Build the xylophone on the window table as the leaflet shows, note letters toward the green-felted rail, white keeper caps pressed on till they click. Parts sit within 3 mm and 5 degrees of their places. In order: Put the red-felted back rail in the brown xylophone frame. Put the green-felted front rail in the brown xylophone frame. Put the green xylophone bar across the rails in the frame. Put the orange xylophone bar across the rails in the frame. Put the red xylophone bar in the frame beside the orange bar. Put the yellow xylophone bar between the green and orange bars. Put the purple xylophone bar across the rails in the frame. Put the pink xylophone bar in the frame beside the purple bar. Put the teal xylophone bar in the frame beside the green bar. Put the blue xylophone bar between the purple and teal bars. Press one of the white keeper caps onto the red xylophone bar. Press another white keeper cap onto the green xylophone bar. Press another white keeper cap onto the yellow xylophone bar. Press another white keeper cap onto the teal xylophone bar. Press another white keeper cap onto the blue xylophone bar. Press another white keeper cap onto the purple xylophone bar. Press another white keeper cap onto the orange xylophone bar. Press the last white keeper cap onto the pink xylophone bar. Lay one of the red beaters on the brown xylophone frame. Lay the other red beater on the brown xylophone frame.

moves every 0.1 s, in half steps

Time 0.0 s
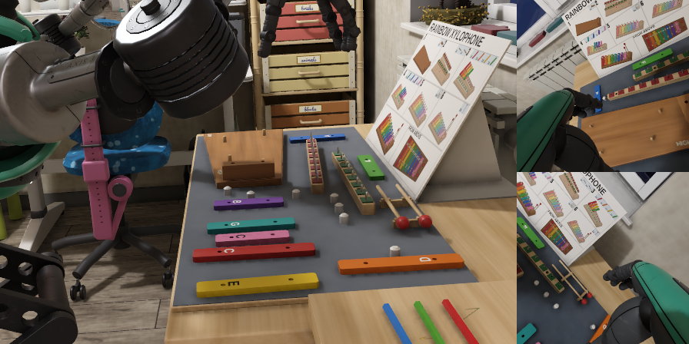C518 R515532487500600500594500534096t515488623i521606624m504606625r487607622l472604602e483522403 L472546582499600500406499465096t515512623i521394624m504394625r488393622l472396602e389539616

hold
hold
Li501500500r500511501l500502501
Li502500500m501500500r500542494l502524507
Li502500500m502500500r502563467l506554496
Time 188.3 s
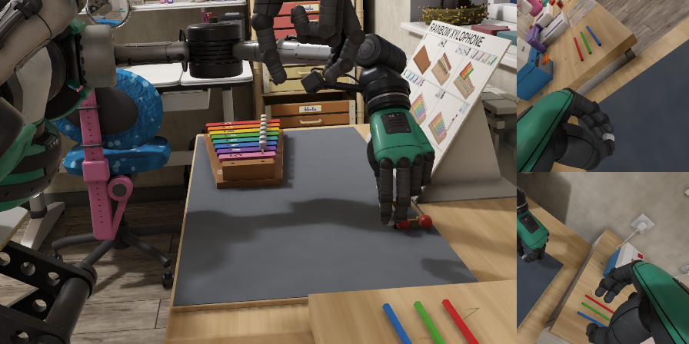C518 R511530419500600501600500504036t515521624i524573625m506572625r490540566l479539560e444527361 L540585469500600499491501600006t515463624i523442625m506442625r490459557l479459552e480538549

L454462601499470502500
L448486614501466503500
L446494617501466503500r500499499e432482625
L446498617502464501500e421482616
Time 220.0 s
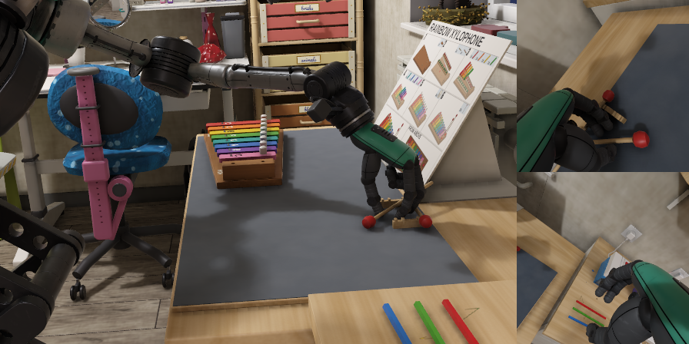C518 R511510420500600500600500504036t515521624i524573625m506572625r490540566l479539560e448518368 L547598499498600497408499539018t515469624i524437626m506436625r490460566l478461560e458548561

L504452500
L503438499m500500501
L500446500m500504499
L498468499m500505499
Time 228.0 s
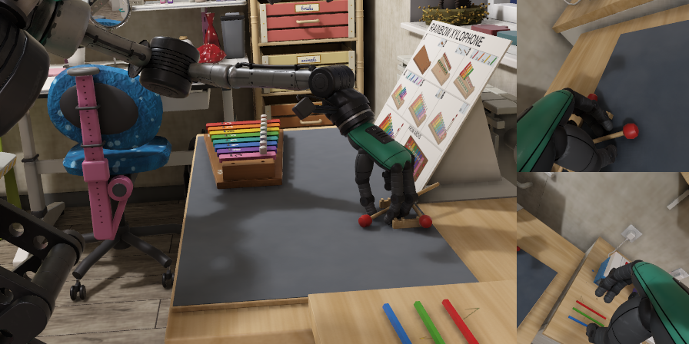C518 R511510420500600500600500504036t515521624i524573625m506572625r490540566l479539560e448518368 L544599498497600497424500565019t515471624i524437625m506436625r490460566l479461560e458548562

L498472499
L500452500
L500436500e511472509
L502444501e509472508
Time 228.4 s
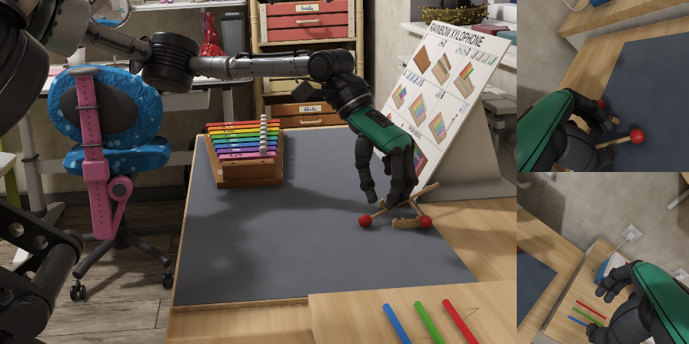C518 R511510420500600500600500504036t515521624i524573625m506572625r490540566l479539560e448518368 L544591498497600497424500565018t515470624i524437625m506437625r490460566l479461560e459545563

L500470500e507484504
hold
hold
hold
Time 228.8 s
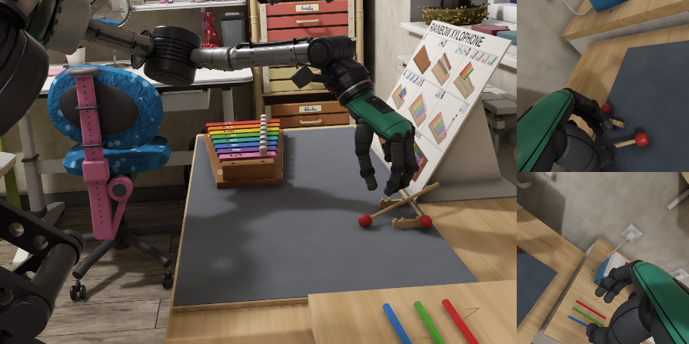C518 R511510419500600500600500504036t515521624i524573625m506572625r490540566l479539560e448518368 L544588498497600497424500565018t515470624i524437625m506437625r490460566l479461560e459543564

L502470501500502500500
L502452504504508498500
L509478508512524489500
L514528511519538481500
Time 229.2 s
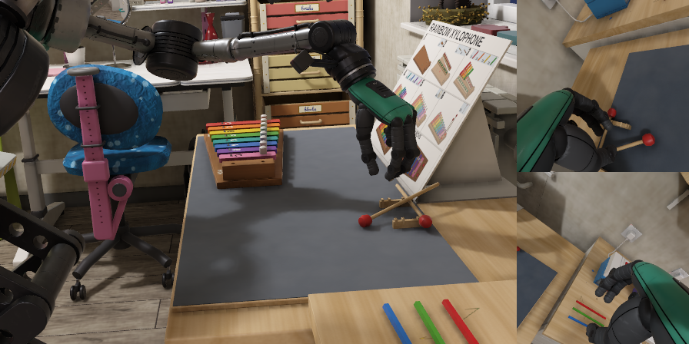C518 R511510420500600500600500504036t515521624i524573625m506572625r490540566l479539560e448518368 L545582499500600501429500570018t515470624i524437625m506437625r490460566l479461560e460541564

L513552509514530485500
L507548504507514493500
L501530503
hold
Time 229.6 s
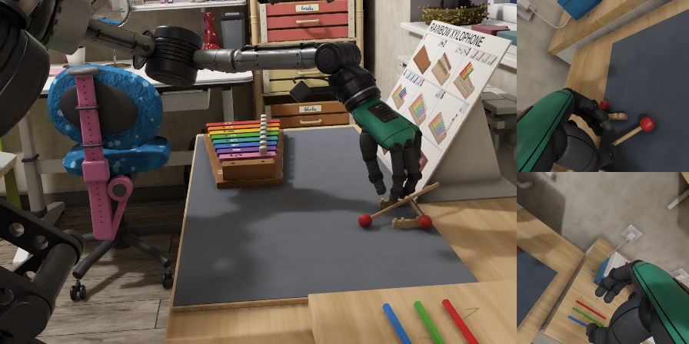C518 R511510420500600500600500504036t515521624i524573625m506572625r490540566l479539560e448518368 L547591500507599507439499580018t515470624i524437625m506437625r490460566l479461560e460543562

hold
hold
L502514501
L502528501498502499500t500498500i500502500m500502500
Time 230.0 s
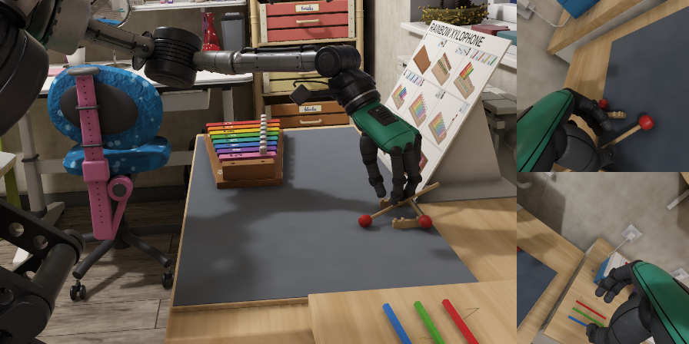C518 R511510420500600500600500504036t515521624i524573625m506572625r490540566l479539560e448518368 L547593501507599507439499579018t515470624i524437625m506437625r490460566l479461560e460543562

L502532501m500501500
L502524501t500495499i499503499m500502500r500500497l500500498
Lt500499500i500501500m501500500r500501500l501500500
L500504500t500496499i500503499m500502499r500500499l500500499
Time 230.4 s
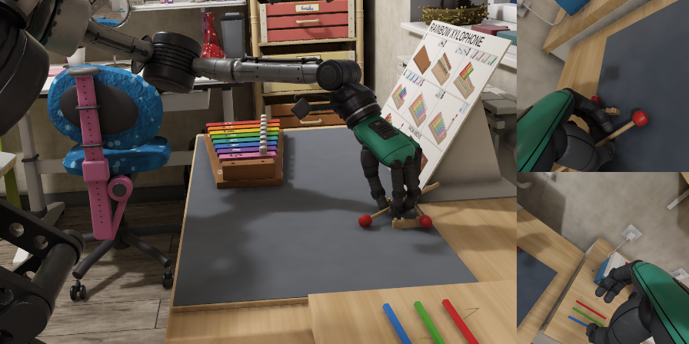C518 R511510420500600500600500504036t515521624i524573625m506572625r490540566l479539560e448518368 L547597501508600506440500580012t515466624i523439625m506438625r490460565l479461559e459546561

Lt500501500i500500501m500501500r500500502l500500501
Lt500498500i500501500m500501500r500499500
Lt500501501m500500501r500500501
Lt500498501i500505500m500504501
Lt500497500
Lt500495500i500505500m500505500
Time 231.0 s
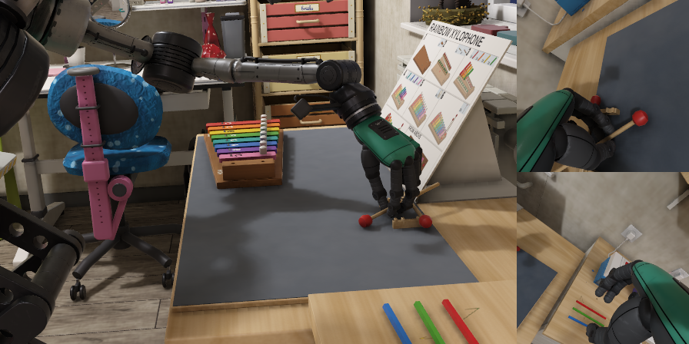C518 R511510420500600500600500504036t515521624i524573625m506572625r490540566l479539560e448518368 L547597501508599506440500580005t515464624i524444626m506443626r490460566l478461559e459546561

Lt500495500i500506500m500506500
Lt500501500i500501500m500506500
Lt500496499i499502499m500501499
Lt500492497i499503498m500501498r500500498l501500498
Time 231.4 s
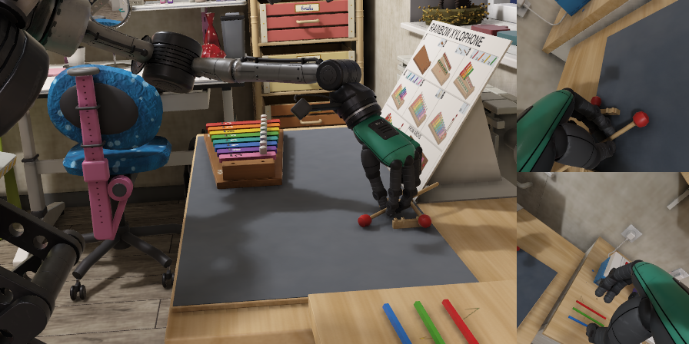C518 R511510420500600500600500504036t515521624i524573625m506572625r490540566l479539560e448518368 L547597501508599506440500580003t515465625i524446626m506446626r490460566l478461559e459546561

Lr500500497
Lt501492498i499504499m500503499r500500497l501500497
Lm500504498r500500497
Lr500500497l500500498
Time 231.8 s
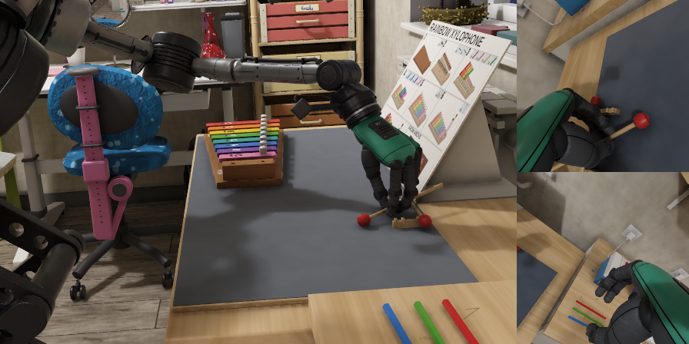C518 R511510420500600500600500504036t515521624i524573625m506572625r490540566l479539560e448518368 L547597501508599506440500580002t515463625i524446626m507445626r490460562l479461556e459546561

Ll500499498
hold
L500484500r500499499l500499499
L500460500
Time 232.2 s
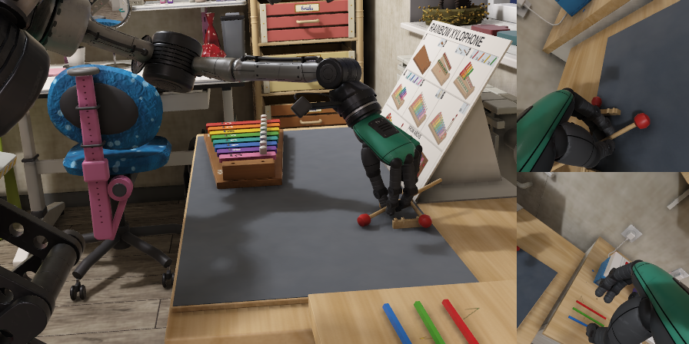C518 R511510420500600500600500504036t515521624i524573625m506572625r490540566l479539560e448518368 L548596501508599506440500580002t515463625i523446626m507445625r490460560l479460554e459545561

L498424503
L493392507m499503499r500499499l500500499e508458524
L484372518499500502500e503450535
L470372533496498502500
